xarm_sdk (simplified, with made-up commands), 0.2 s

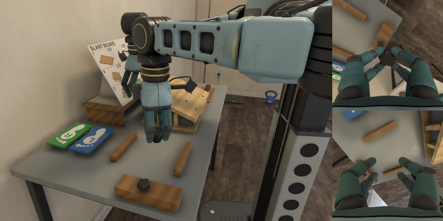R 467 61 243, -1 0 -100, -58 -82 0, 44, tips 19 -30 131, 19 30 131, -19 30 131, -19 -30 131. L 370 316 237, 0 0 -100, -30 95 0, 13, tips 19 14 129, 19 -15 130, -19 -14 130, -19 15 130. Base. Camera 299 749 499, 10 -90 -42, -99 -11 0
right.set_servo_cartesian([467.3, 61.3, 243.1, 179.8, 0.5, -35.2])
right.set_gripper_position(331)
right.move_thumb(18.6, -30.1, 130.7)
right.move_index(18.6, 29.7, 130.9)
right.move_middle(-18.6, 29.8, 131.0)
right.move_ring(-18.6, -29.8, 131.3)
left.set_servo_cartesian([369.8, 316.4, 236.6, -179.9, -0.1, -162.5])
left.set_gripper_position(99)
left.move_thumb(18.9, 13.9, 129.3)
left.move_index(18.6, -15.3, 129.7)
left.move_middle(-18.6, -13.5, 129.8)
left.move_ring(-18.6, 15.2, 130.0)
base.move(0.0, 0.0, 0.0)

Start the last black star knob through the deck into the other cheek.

right.set_servo_cartesian([467.0, 62.3, 243.2, 179.8, 0.5, -35.2])
right.set_gripper_position(335)
right.move_thumb(18.6, -30.3, 130.7)
right.move_index(18.6, 30.0, 130.9)
right.move_middle(-18.6, 29.7, 131.0)
right.move_ring(-18.6, -30.5, 131.0)
left.set_servo_cartesian([369.5, 317.3, 236.5, -179.8, -0.1, -162.5])
left.set_gripper_position(0)
left.move_thumb(18.1, 2.2, 124.4)
left.move_index(18.6, 5.5, 119.8)
left.move_middle(-18.6, 5.4, 120.8)
left.move_ring(-18.6, -6.5, 120.0)
base.move(5.3, 15.6, 6.8)
